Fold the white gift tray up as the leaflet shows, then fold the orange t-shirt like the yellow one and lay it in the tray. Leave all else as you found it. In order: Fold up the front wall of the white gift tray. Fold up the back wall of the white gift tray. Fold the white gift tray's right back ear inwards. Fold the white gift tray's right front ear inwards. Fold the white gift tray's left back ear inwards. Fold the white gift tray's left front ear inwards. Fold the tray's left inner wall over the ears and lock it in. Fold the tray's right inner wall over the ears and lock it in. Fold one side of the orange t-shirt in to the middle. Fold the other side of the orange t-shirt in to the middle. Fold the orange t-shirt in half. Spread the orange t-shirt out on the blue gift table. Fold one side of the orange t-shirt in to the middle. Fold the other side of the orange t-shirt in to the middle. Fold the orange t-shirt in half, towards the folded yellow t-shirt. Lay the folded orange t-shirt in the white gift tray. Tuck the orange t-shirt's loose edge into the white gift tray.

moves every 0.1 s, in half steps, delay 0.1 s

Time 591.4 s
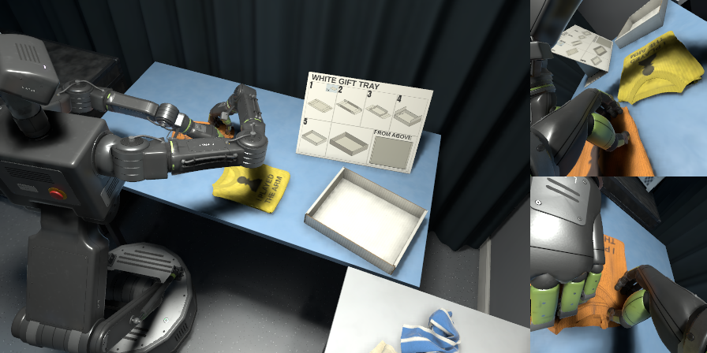C550 R464761526501600499414501550036t515522624i521573625m504572625r487573621l473574609e493701443 L457762494516599501401516495036t515478624i521428625m504427625r488427622l472425609e350709505

R529498494498500495500 L515496496500504496500
R525498494 L512498497500502496500
R518498495499500497500 L509498495502502496500e509510491
R513496495499500497500 L506496496501502498500
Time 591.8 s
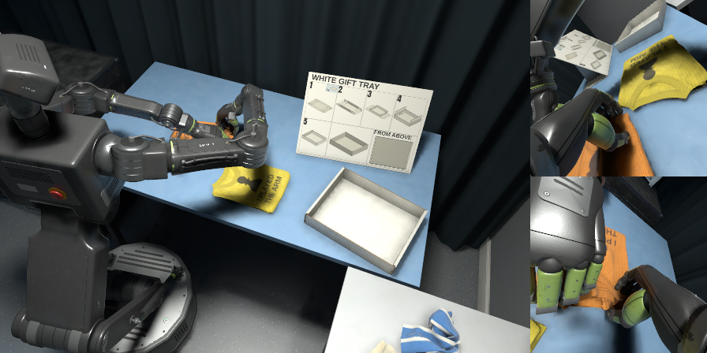C550 R471762525504600498414504550036t515522624i521573625m504572625r487573621l473574609e493701443 L461762493519598500402519497036t515478624i521428625m504427625r488427622l472425609e353709504

R506490496 L501490498501502498500
R501480498 L496480498
R496466500e502484505 L494466499
R491456500 L491454500
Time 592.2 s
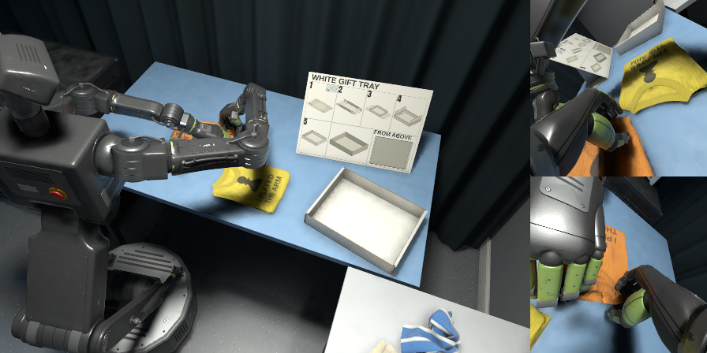C550 R473760524505600497414505550036t515522624i521573625m504572625r487573621l473574609e493701442 L462760493520598501402520499036t515478624i521428625m504427625r488427622l472425609e353709503

R491460500 L491460500
R494474499 L492472498
R496486498 L496486498
hold
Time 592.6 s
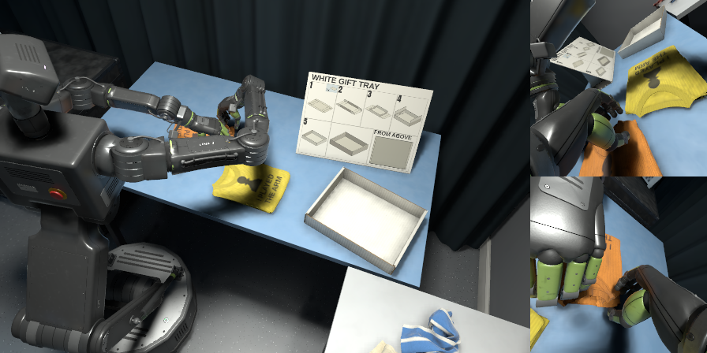C550 R472753524505600497414505550036t515522624i521573625m504572625r487573621l473574609e494697442 L461753493520598501402520499036t515478624i521428625m504427625r488427622l472425609e352705505

hold
hold
hold
R493498501 L494498499 B500499500
R490498502 L490498502 B500498499
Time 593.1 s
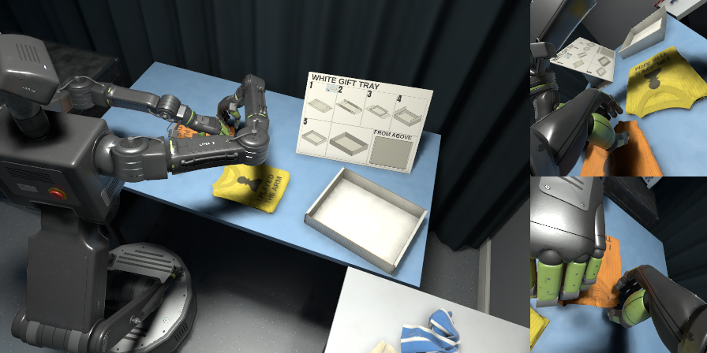C550 R472752524505600497414505550036t515522624i521573625m504572625r487573621l473574609e494697442 L461752493520598501402520499036t515478624i521428625m504427625r488427622l472425609e352705505

R488498503 L487498505 B499496498
R484498506500498500500 L484498506500498500500 B499494497
R479496508 L481496507 B499493497
R478496510 L478498510 B499491496
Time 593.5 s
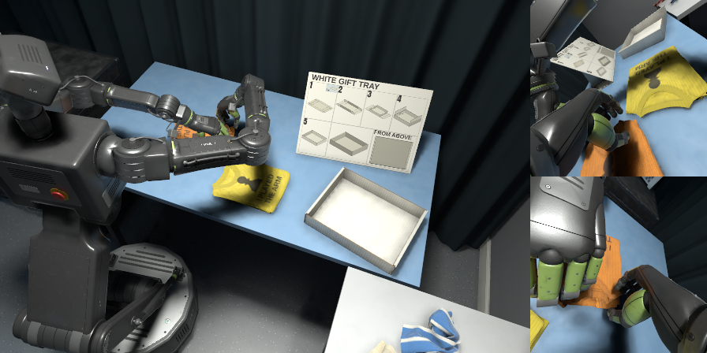C550 R471752524505600497414505550036t515522624i521573625m504572625r487573621l473574609e495698442 L461752493520598501402520498036t515478624i521428625m504427625r488427622l472425609e352705506

R470496512500498500500 L473498511500498500500 B499490496
R467498513 L471498511 B499489495
R466498515500498500500 L469498514500498500500 B498487495
R465498514501498498500 L466498515500496500500 B498486494
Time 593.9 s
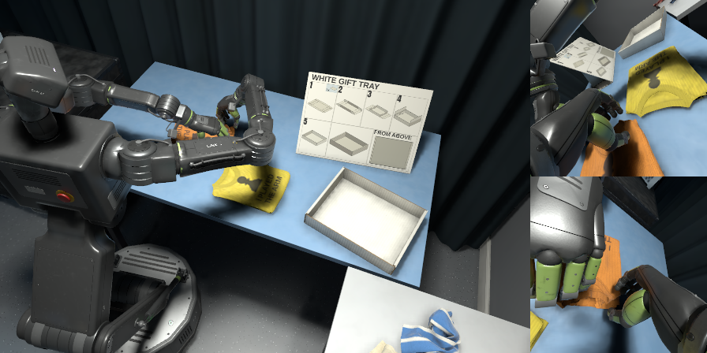C550 R471752525504600497414505550036t515522624i521573625m504572625r487573621l473574609e498698443 L460752494520598500402520499036t515478624i521428625m504427625r488427622l472425609e352705508

R462496515501498498500 L465498514 B498486494
R458496518500496500500 L462496515500498500500 B498485493
R456498519e488498530 L460496519500498500500 B498484493
R458498518500498500500 L461498517500498500500 B498485493
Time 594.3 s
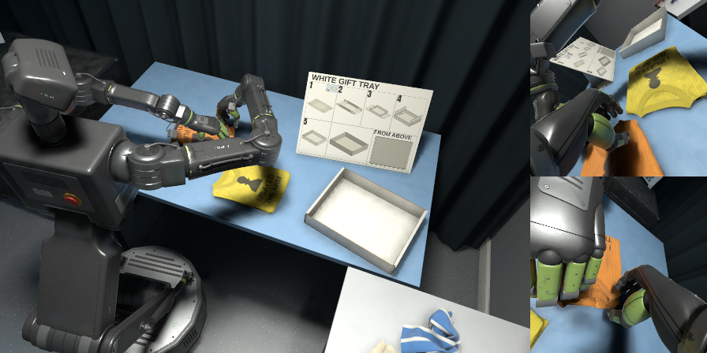C550 R471752525505600497414506550036t515522624i521573625m504572625r487573621l473574609e502699443 L461752493520598501402520498036t515478624i521428625m504427625r488427622l472425609e352705510

R458496518500498500500 L460498519500498500500 B498484493
R456498519500496500500 L458498518500496500500 B497484493
R458498520 L461498517 B497484493
R459496516502498501500 L462498515500498500500 B498485493
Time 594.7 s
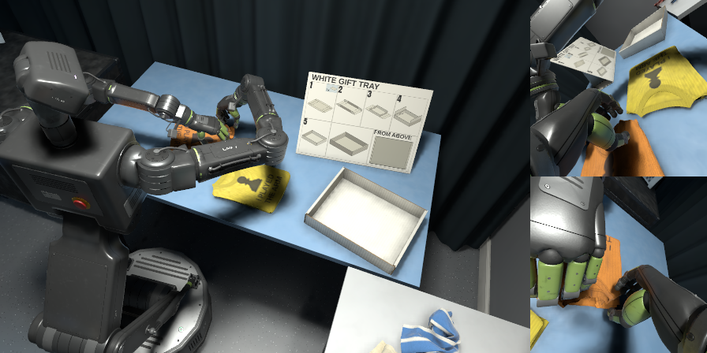C550 R471752525505600497414506550036t515522624i521573625m504572625r487573621l473574609e507699444 L461752493520598501402520498036t515478624i521428625m504427625r488427622l472425609e352704511

R459496516502498501500 L461498517500498500500e463508507 B498485494
R460498519500498500500 L463500518e466506506 B498485494
R463498518 L464498516500498500500 B498486494
R467498513501498498500 L470496512500496500500 B498487494
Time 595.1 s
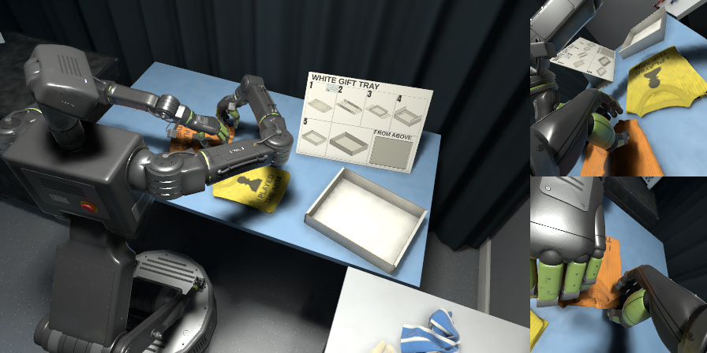C550 R471752525505600497414506550036t515522624i521573625m504572625r487573621l473574609e511700445 L460752493521598501402521499036t515478624i521428625m504427625r488427622l472425609e352705510

R468498512501496498500 L473498511 B499488495
R471496511 L473498511 B499490496
R475496510 L475498510 B499491496
R478496510500498500500 L479498508500498500500 B499493497
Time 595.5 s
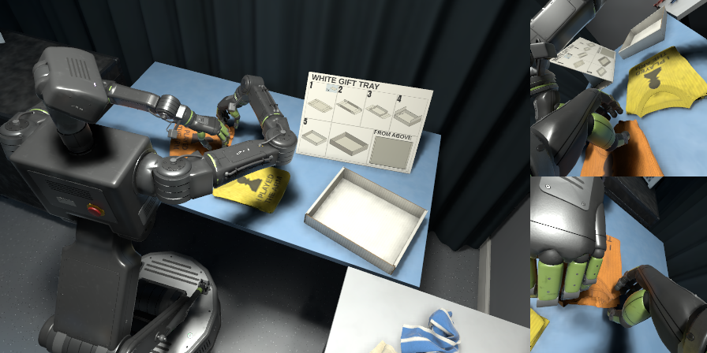C550 R471752524505600497414506550036t515522624i521573625m504572625r487573621l473574609e513700445 L461752493520598501402520499036t515478624i521428625m504427625r488427622l472425609e353705510

R481496507 L485498504 B499494497
R487498505 L488498503 B499495498
R493498501 L492498503
hold
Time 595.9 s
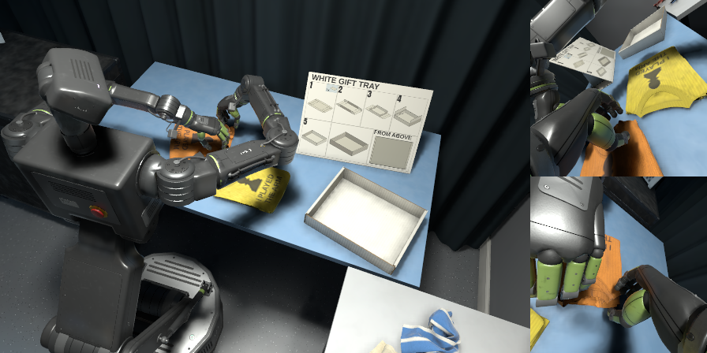C550 R472752524505600497414506550036t515522624i521573625m504572625r487573621l473574609e514701446 L461752493520598501402520499036t515478624i521428625m504427625r488427622l472425609e353705510

hold
hold
hold
hold
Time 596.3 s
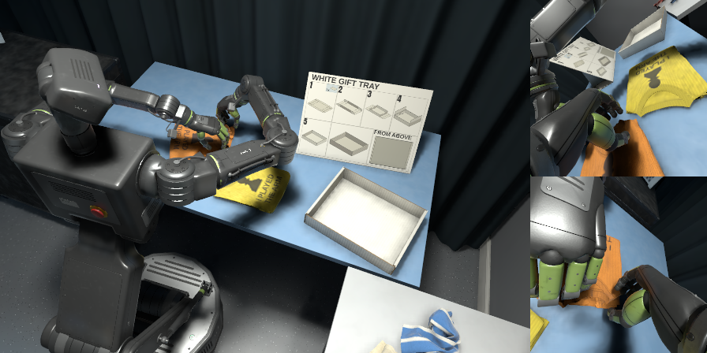C550 R471752525505600497414506550036t515522624i521573625m504572625r487573621l473574609e514701446 L460752494520598501402520499036t515478624i521428625m504427625r488427622l472425609e352705510

R496498500500498500500t500495500i500505500m500505500r500505500l500505500 L497498501499498502500t500505500i500495500m500496500r500495500l500495500
R489498504t500492500i500507500m500508500r500508500l500508500 L496498503t500508500i500492500m500492500r500492500l500494500
R481498509502494501500l500507500 L495498506499496506500l500494500
R477498511503492504500i500503500 L493500510500494509500l500496500
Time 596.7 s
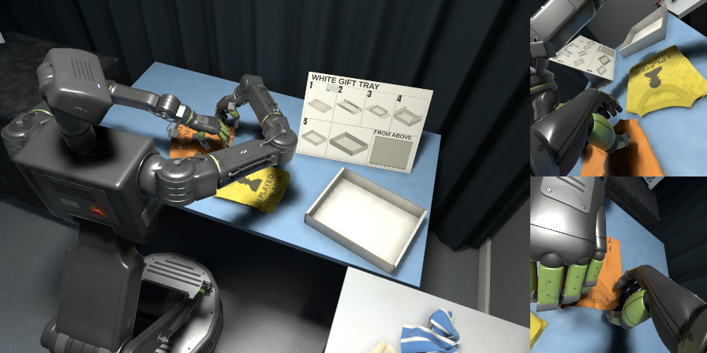C550 R470752525505600497413506549047t515516624i521578625m504578625r487579622l473581609e514701446 L460752494519598500402519497047t515484624i521422625m504422625r488421622l472420609e353704510

R474500512501490503500t500498500 L495500511499492511500m500499500
R474500512501490503500 L494500513499492511500
R474500514503490504500 L494500513499492511500
R474500514503490504500 L494500513499492511500
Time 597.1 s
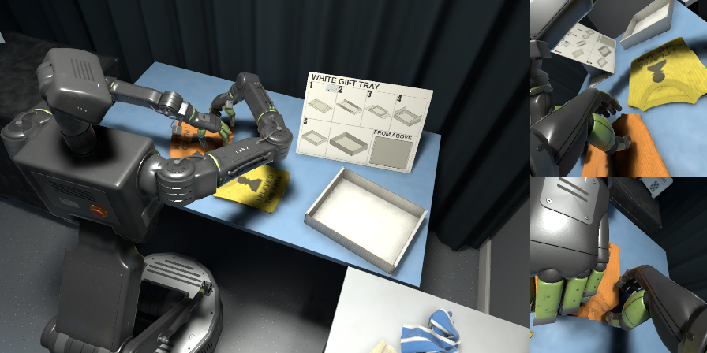C550 R465753528502600498409503542051t515513624i521580625m504580625r487581621l473582609e510702450 L459753497511599501401511491051t515486624i521420625m504419625r487419622l472417609e355702510

R474498512501490503500 L495500511499492511500
R475498510501492503500 L495500511500492509500
R481500509502494501500 L495500506501494507500
R487500505502496501500 L496500505
